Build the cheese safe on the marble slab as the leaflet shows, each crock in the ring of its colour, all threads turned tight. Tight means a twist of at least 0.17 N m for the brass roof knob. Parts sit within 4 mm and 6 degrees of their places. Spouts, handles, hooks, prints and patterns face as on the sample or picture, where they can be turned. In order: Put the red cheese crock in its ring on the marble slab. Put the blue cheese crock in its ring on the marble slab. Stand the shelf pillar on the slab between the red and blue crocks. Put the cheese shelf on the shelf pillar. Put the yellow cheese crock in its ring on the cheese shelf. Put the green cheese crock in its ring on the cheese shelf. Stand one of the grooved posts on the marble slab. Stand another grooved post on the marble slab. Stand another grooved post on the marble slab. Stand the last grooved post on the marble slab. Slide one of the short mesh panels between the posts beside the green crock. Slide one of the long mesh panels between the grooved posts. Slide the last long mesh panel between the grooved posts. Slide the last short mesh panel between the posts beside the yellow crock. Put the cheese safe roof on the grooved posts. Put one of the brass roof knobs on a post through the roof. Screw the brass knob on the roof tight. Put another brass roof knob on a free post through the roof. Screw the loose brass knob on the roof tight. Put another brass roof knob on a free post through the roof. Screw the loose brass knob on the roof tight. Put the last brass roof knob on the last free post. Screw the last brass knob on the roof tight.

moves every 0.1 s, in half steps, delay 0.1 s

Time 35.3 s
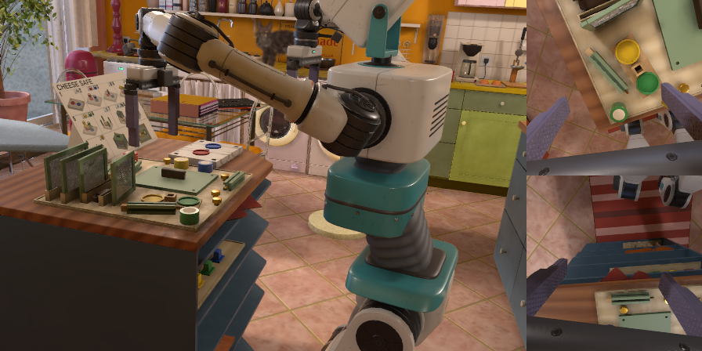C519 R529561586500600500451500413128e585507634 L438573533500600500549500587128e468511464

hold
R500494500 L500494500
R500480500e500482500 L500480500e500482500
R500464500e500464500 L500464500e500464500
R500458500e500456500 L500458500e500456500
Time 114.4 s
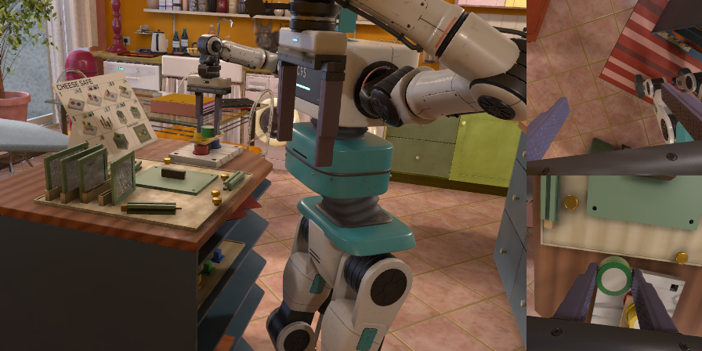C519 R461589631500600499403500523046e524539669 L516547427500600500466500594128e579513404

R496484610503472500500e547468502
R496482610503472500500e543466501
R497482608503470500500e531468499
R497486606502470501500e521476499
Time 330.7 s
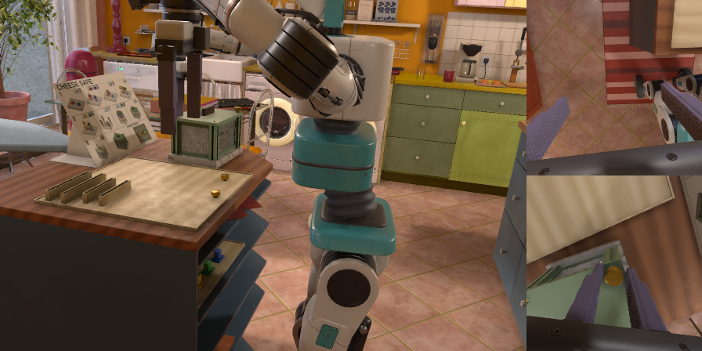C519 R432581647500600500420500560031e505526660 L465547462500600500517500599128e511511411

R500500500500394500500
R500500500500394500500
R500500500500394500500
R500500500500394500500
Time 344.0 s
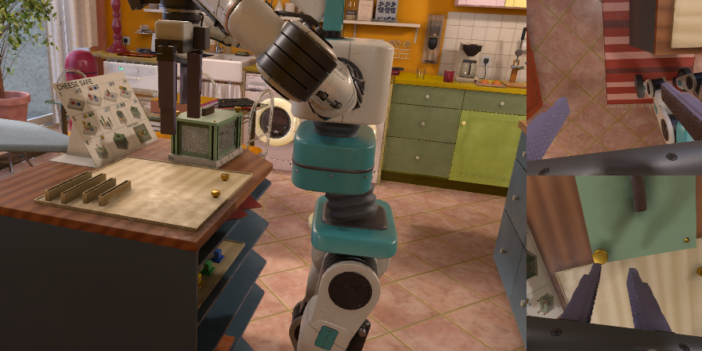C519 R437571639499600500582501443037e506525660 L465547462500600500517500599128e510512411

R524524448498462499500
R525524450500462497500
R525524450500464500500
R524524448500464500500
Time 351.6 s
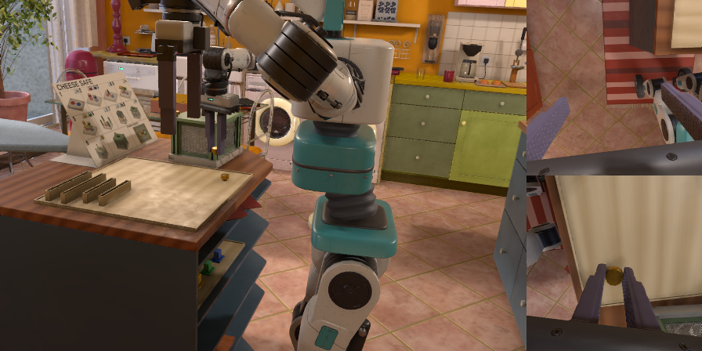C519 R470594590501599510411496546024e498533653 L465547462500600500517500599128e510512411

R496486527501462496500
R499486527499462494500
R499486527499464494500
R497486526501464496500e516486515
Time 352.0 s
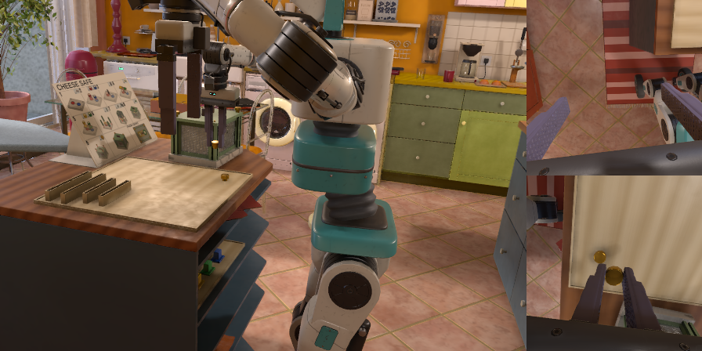C519 R470591596502599511402500519024e502531657 L465547462500600500517500599128e510512411

R497486526501464496500
R496486527499464494500
R496486527498462496500
R497486526500462497500
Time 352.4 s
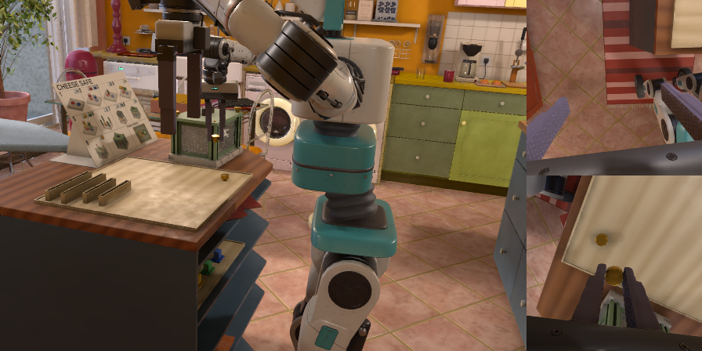C519 R469588602502599511400503491024e505529661 L465547462500600500517500599128e510512411

R497486526501464496500
R497486526499464494500
R497486526498462496500
R496486527497462497500
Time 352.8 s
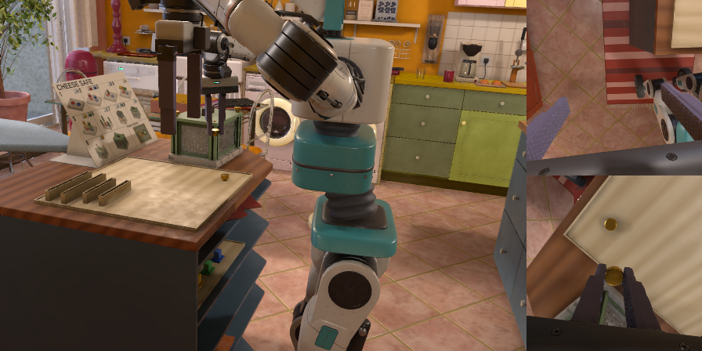C519 R468585608502599510407506463024e509529663 L465547462500600500517500599128e510512411

R497486526498464496500
R497486526498464496500
R497486526500462497500
R497486526497462497500
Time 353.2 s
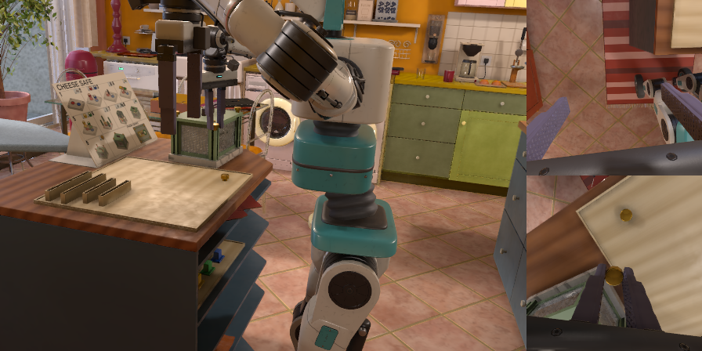C519 R468582614502600509422507438024e513528666 L465547462500600500517500599128e510512411

R497486526497464497500
R497486526498464496500
R497486526500462497500
R497486526498462499500
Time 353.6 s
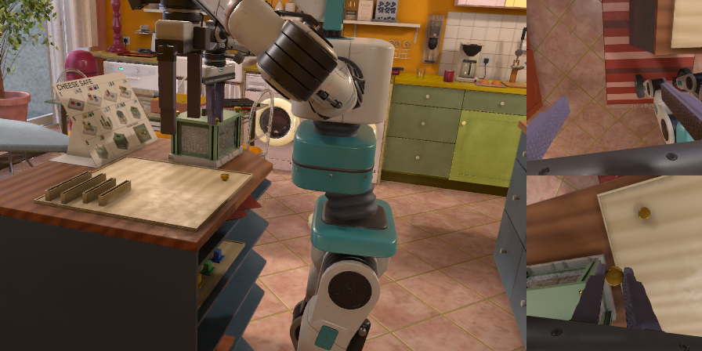C519 R467579619502600507440507420024e516528668 L465547462500600500517500599128e510512411

R497486526496464499500
R497486526496464499500
R496488525497462500500
R496488525497462500500
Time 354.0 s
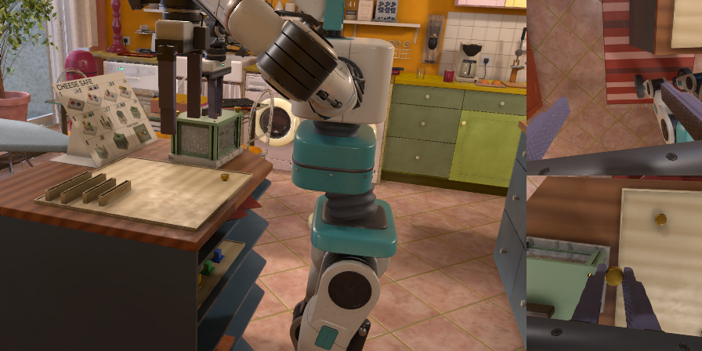C519 R466576626501600505469505405024e521528671 L465547462500600500517500599128e510512411

R497486526497464500500
R498486524497464500500
R497490523497464500500
R498496522497466497500e513494506
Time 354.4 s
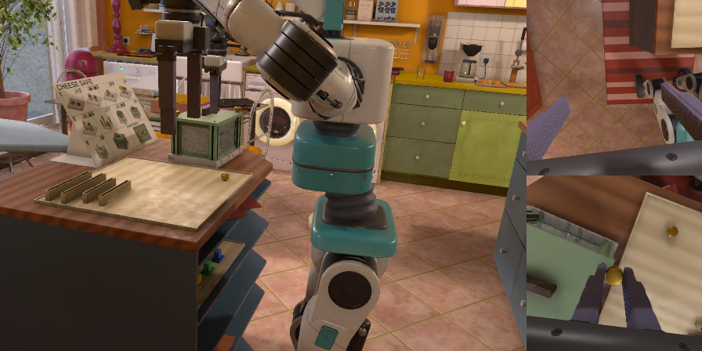C519 R466573631499600502497502400024e524528672 L465547462500600500517500599128e510512411

R498508519498472499500
R497518513499480502500
R499522507500490500500
R500520503500496500500
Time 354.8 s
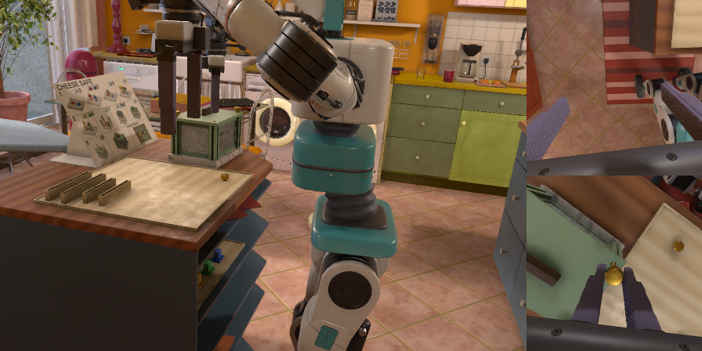C519 R465575635500600500516500401024e527528673 L465547462500600500517500599128e510512411

R500514500
hold
hold
hold
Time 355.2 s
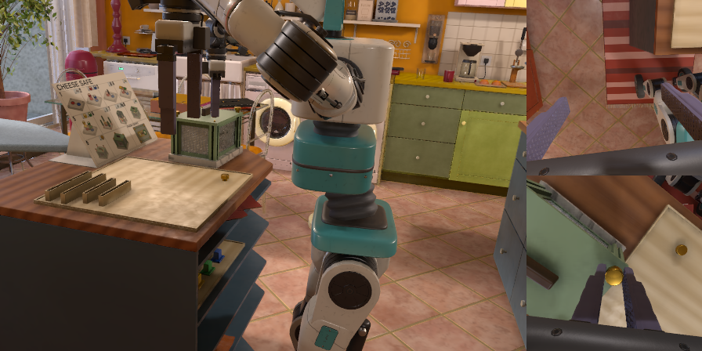C519 R465578635500600500517500401024e527529673 L465547462500600500517500599128e510512411

R500502500
R500508500499502502500
R501512498
R501514498
R500512500
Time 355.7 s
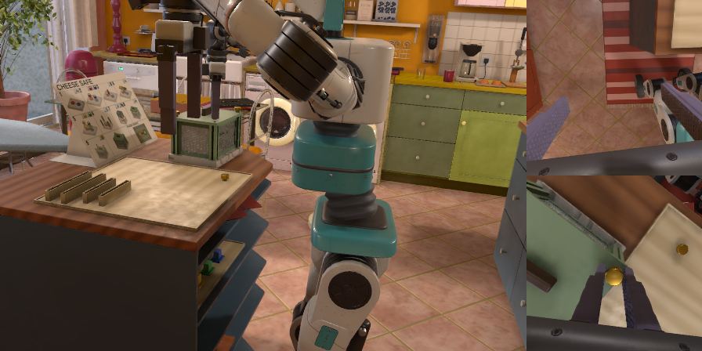C519 R465580635499600500516500401024e528529674 L465547462500600500517500599128e510512411

R500508500500502500500
R500506500500522500500
R500506500498546499500
R500506500497572500500
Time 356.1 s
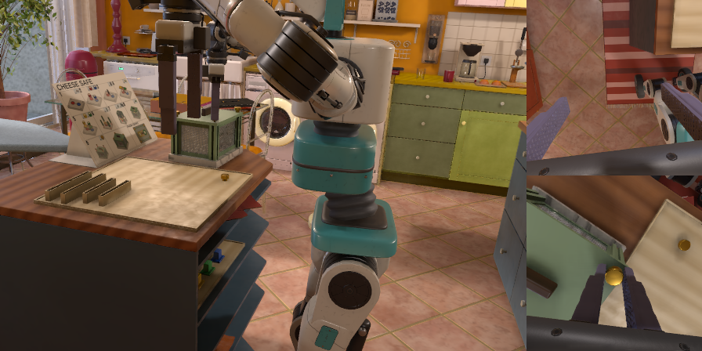C519 R465580635499600500498500400024e528530674 L466547462500600500517500599128e510512411

R500506500497592500500
R500506500497600500500
R500506500497602500500
R501506498497602500500e504496501
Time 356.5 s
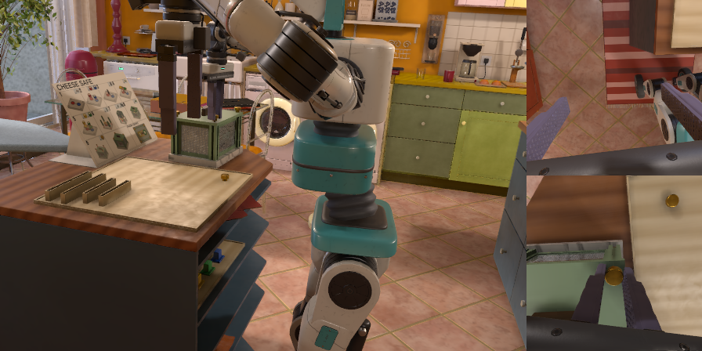C519 R465580635499600501432500427024e528530674 L466547462500600500517500599128e510512411

R500506500497602500500
R500506500496602502500
R500506500496602502500
R500506500496602502500
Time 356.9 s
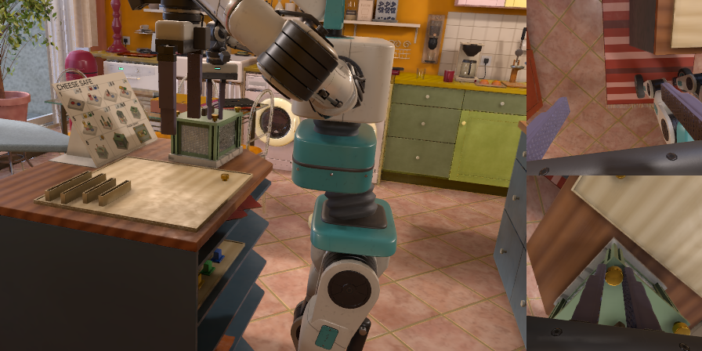C519 R465580635499600500400499495024e528530674 L465547462500600500517500599128e510512411

R500506500497602500500e504496501 Le502500501
R500504500499604502500
R500504500499604502500
R500504500497602500500
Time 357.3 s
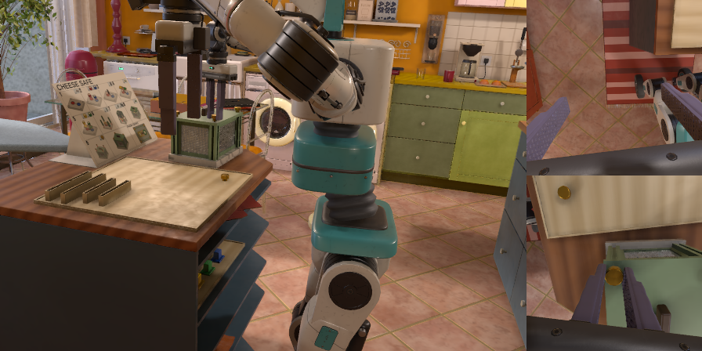C519 R465580635499600500426499567024e528529674 L465547462500600500517500599128e511512411

R500504500497602500500
R500504500500602500500
R500504500500602500500e498496499
R500504500498602499500
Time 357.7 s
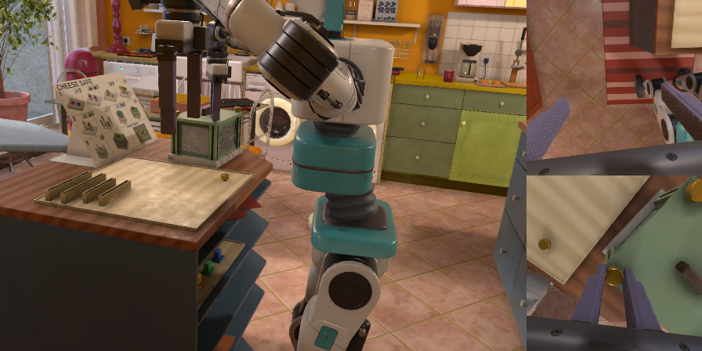C519 R465580635499600500484500599024e528529674 L465547462500600500517500599128e511511411

R500504500497604500500
R500504500497604500500
R500504500498602499500e502494501 Le499500502
R500504500498602499500
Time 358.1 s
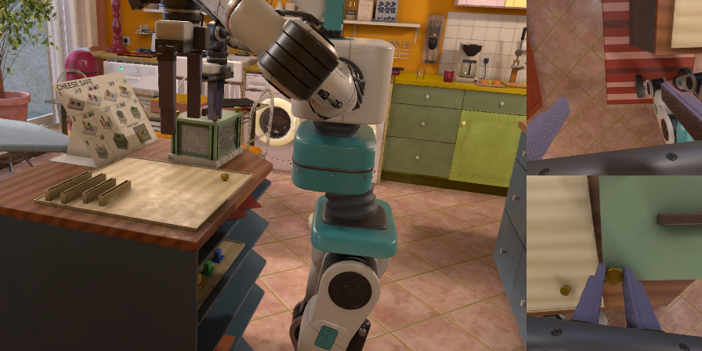C519 R465580635499600500566501575024e529528674 L465547462500600500517500599128e511512411

R501504498497602500500
R501504498497602500500
R498504499497602500500
R498504499497602500500
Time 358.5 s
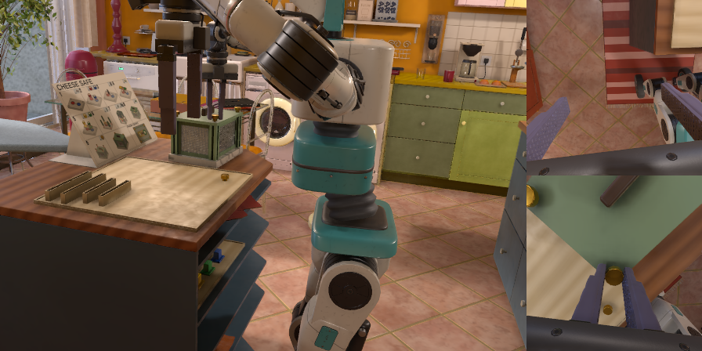C519 R465581635499600500599501517024e529528674 L465547462500600500517500599128e511512411

R498504499497600500500
R498504499499588502500e504492501
R498504499499570502500
R500504500499540502500
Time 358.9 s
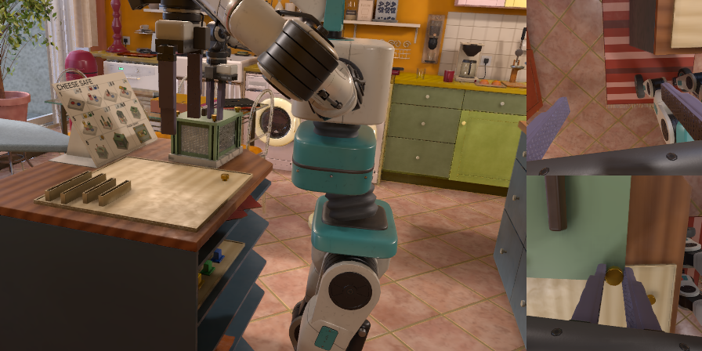C519 R465581635499600500584501445024e529527674 L466547462500600500517500599128e511512411

hold
R500504500500502500500
hold
R500504500500498500510
R500504500501486498508
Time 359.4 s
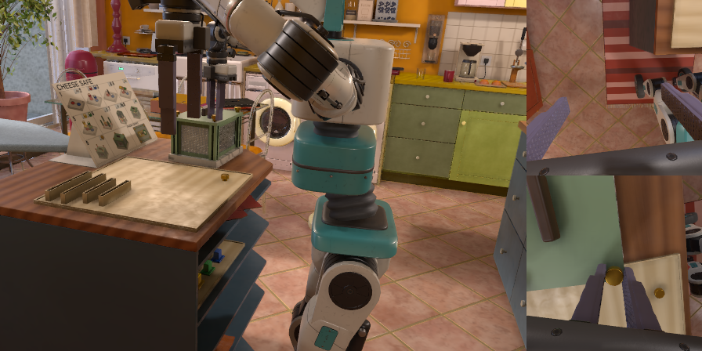C519 R465581635499600500580501441024e529527674 L465547462500600500517500599128e511512411

R499506502501470498500
R499504502501438498500
R500500500500408500500
R501500498500396500500
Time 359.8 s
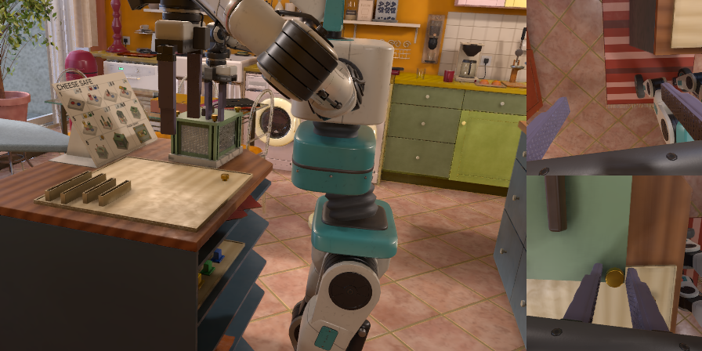C519 R465581635500600500596500473032e528528674 L465547462500600500517500599128e511512411

R500500500500394500500
R500500500500394500500
R500500500500394500500
R500500500500394500500e500498500
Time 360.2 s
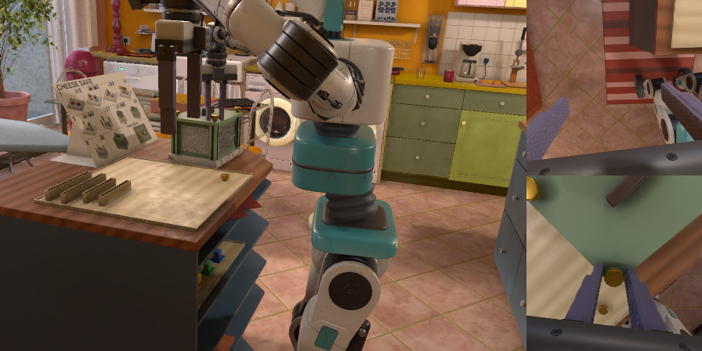C519 R465581635500600500586500551032e528529674 L465547462500600500517500599128e511512411

R500500500500396500500
R500500500500396500500
R500500500500394500500
R498500499499394502500
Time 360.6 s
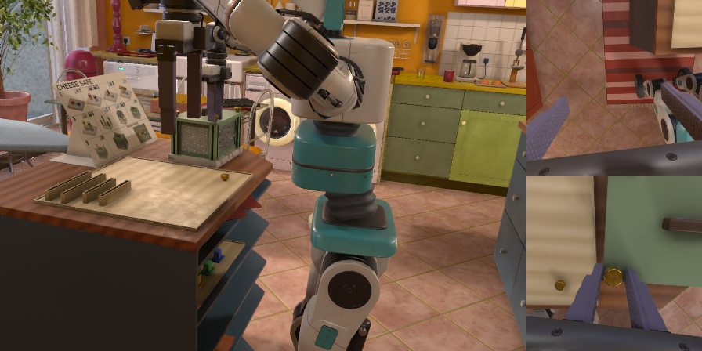C519 R466581635501600500523500597032e528529674 L465547462500600500517500599128e511511411

R500500500500394500500e504496501
R502500501500394500500
R499498502500394500500
R500500500500394500500
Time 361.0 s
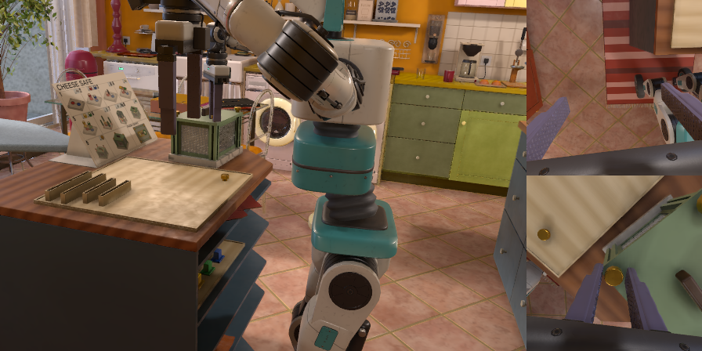C519 R465581635500600500453500588032e528529674 L465547462500600500517500599128e511512411

R500502500500394500500
R500500500500394500500
R500500500500394500500e498498499
R500500500500394500500
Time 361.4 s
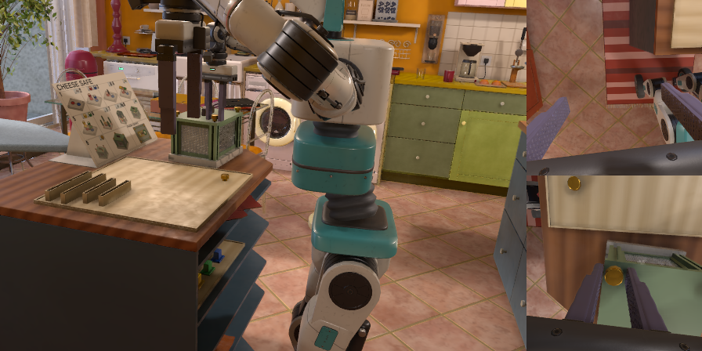C519 R465581635500600500401500517032e528530674 L465547462500600500517500599128e511512411

R500500500500394500500
R500500500500394500500
R500500500500394500500
R500500500500394500500e498498499
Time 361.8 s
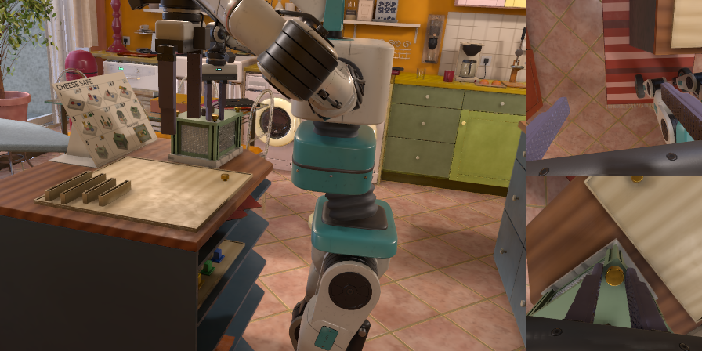C519 R465581635500600500420500440032e528530674 L465547462500600500517500599128e511512411

R500500500500394500500
R500500500500394500500
R500500500502398501500
R500500500502412501500
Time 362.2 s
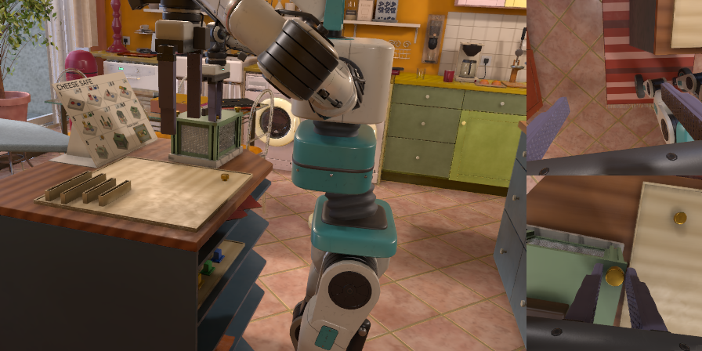C519 R465581635500600500489500401032e528531674 L465547462500600500517500599128e511511411

R500500500501436498496
R500500500500484500500
R500500500500532500500e502492501 Le499500502
R500500500500572500500
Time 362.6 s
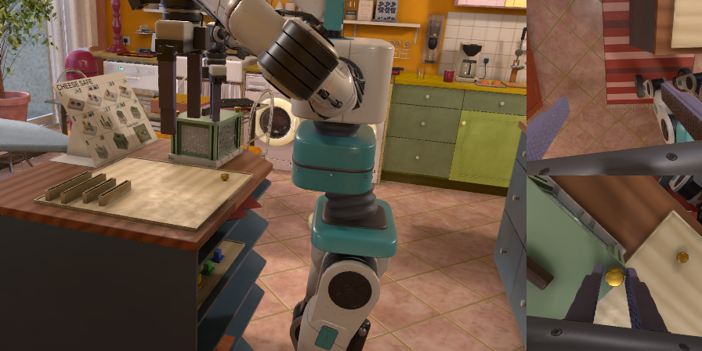C519 R465581635500600500519500402032e528530674 L465547462500600500517500599128e511511411

R500500500500596500500
R500500500500606500496
R500500500500608500500
R500500500500606500496
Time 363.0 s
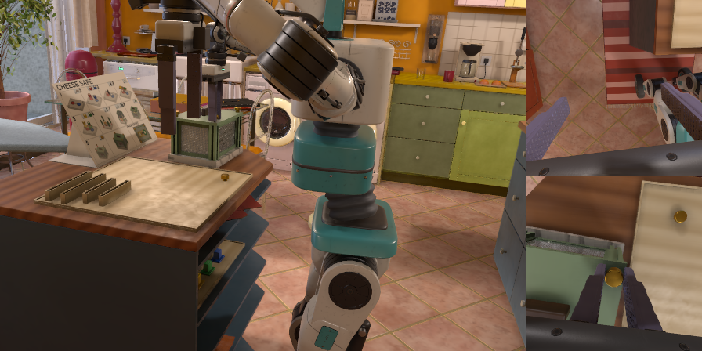C519 R465581635500600500448500414025e527530674 L465547462500600500517500599128e511512411

R500500500500606500500e504492501
R500500500499608502496
R500500500499608502500
R500500500500606500500
